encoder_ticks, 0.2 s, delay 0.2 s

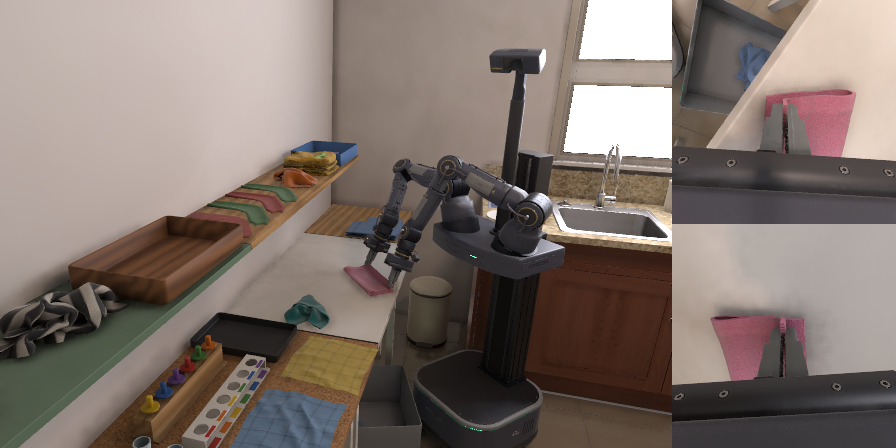R joints -89 -71 -128 123 -142 49 -22, 348 -400 773, 39 -13 -91, -90 18 -40, 3. L joints -68 89 -20 86 -39 17 -1, 390 -175 772, 41 2 -91, 90 -19 40, 3. Torso joints 593. Base. Camera 1532 1277 1670, -49 -81 -33, -86 51 1
1034,1242,586,3449,436,2604,1797,3,1276,3064,1821,3021,1608,2247,2040,3,593,0,0,2048

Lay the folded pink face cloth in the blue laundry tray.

1038,1239,584,3449,428,2605,1798,17,1270,3067,1816,3027,1609,2239,2047,20,593,0,0,2048
